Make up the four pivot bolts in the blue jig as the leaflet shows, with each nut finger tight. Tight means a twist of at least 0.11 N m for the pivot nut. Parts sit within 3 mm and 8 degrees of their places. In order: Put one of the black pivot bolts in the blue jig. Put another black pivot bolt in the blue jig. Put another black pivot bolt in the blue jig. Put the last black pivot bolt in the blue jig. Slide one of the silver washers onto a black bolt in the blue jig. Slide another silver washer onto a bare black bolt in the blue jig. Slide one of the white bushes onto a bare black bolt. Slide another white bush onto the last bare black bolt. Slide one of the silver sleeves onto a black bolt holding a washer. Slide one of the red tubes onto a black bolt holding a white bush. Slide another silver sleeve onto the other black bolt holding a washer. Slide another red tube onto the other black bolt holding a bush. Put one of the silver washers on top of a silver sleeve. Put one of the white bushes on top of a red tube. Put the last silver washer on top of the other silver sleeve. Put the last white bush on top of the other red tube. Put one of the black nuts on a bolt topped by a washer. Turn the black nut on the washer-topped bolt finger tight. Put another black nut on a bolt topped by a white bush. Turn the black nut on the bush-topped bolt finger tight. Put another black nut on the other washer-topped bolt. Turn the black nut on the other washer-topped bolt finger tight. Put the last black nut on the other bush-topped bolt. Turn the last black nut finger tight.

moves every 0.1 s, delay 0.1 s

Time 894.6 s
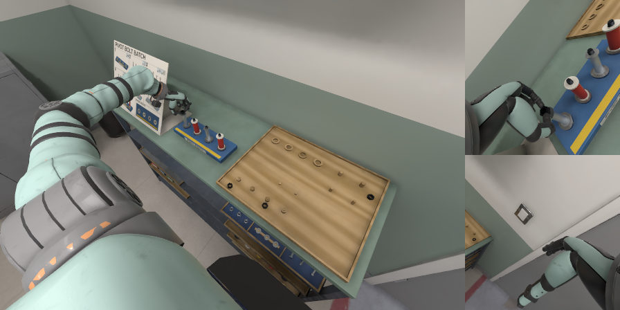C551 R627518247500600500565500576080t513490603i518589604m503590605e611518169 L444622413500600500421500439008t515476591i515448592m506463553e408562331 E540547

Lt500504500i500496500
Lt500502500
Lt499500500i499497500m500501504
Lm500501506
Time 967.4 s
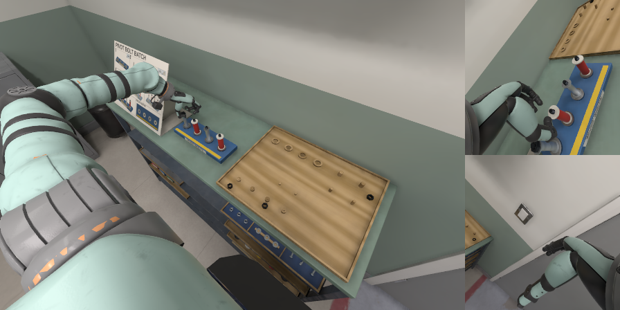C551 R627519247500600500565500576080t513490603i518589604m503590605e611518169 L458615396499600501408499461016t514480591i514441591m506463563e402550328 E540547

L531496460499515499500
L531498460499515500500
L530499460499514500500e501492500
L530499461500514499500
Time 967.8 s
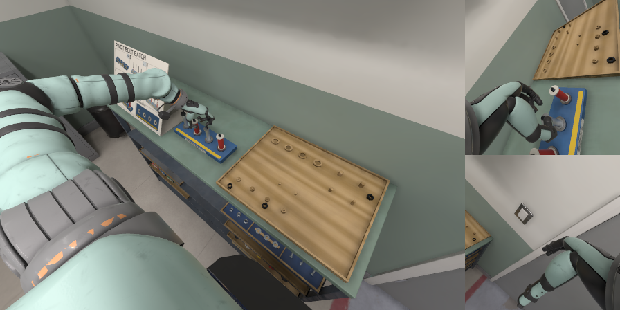C551 R627519247500600500565500576080t513490603i518589604m503590605e611518169 L471615378499600500402499482016t514480591i514441591m506463563e402545327 E540547

L531500461500515499500
L531501460499515499500
L530502460499515499500
L530502461499514499500
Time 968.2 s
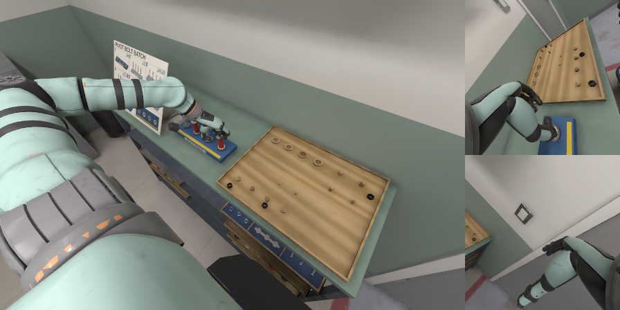C551 R627518247500600500565500576080t513490603i518589604m503590605e611518170 L484616361499600500400499505016t514480591i514441591m506463563e403548328 E540547

L530504461500514500500
L530505461500514500500
L531505461499515499500
L530506462499514499500
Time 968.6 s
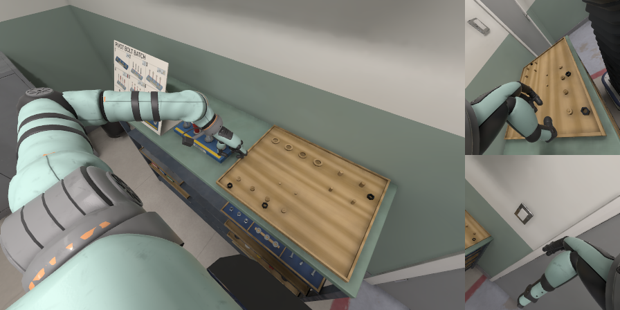C551 R627518247500600500565500576080t513490603i518589604m503590605e611518170 L498618344499600500404499527016t514480591i514441591m506463563e408558333 E540547

L529508462500514500500
L529510462500514500500
L529513463500514499500
L527516465499514499500
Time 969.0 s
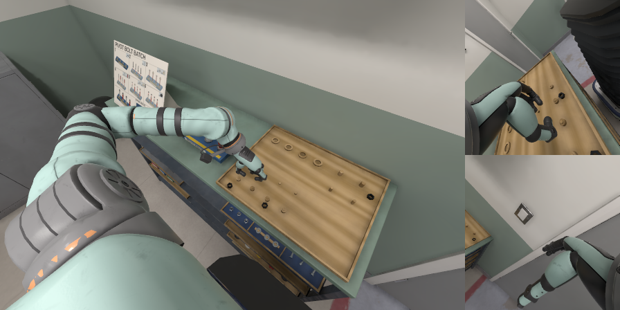C551 R627518247500600500565500576080t513490603i518589604m503590605e611518169 L511624327499600501412499547016t514480591i514441591m506463563e420573338 E540547

L521519471499512500500
L515520479500510500500
L508516488500507499500
L502511495500503499500
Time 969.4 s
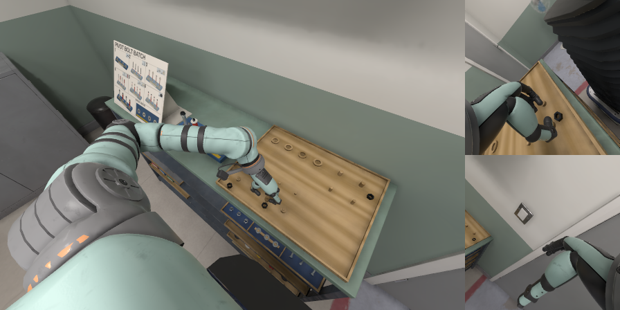C551 R627519247500600500565500576080t513490603i518589604m503590605e611518169 L518632317499600500420499560016t514480591i514441591m506463563e429583338 E540547

hold
L499500500
hold
hold
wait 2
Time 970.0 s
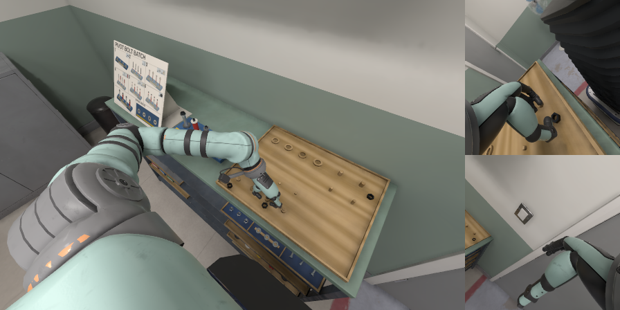C551 R627518247500600500565500576080t513490603i518589604m503590605e611518169 L518634317500600500420500560016t514480591i514441591m506463563e429584338 E540547

hold
L498499500
hold
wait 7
L500503500500499500500
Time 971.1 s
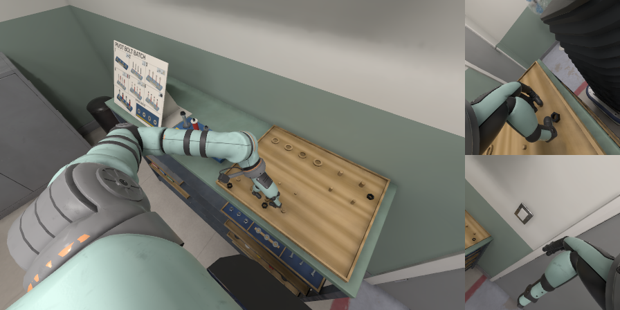C551 R627518247500600500565500576080t513490603i518589604m503590605e611518169 L518634317500600500420500560016t514480591i514441591m506463563e429584338 E540547

L501507500500498500500
L501511500500498500500
L500515500
L500514500
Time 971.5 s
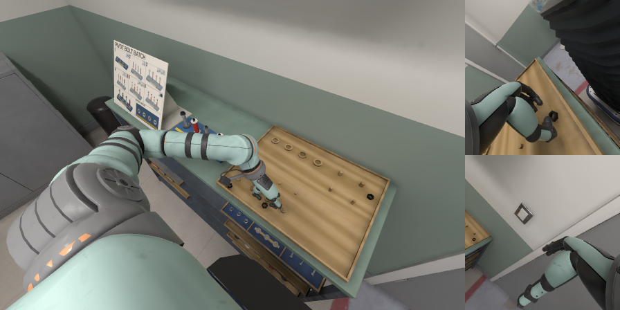C551 R627518247500600500565500576080t513490603i518589604m503590605e611518169 L519639318500600500419500559016t514480591i514441591m506463563e429587336 E540547

L499511499
L499507499
L499503500
hold
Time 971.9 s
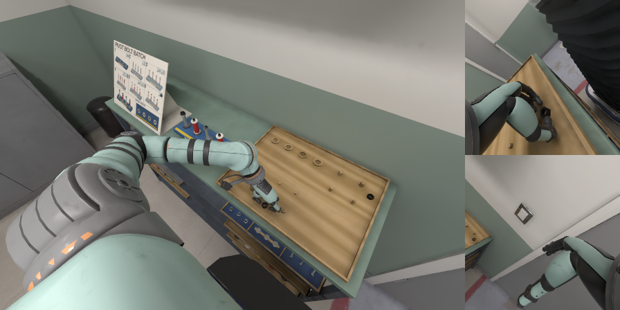C551 R627518247500600500565500576080t513490603i518589604m503590605e611518169 L519643318499600500419500559016t514480591i514441591m506463563e430589335 E540547

hold
L500499500
hold
L499499499t500497500i500503500
Lt500495500i500505500
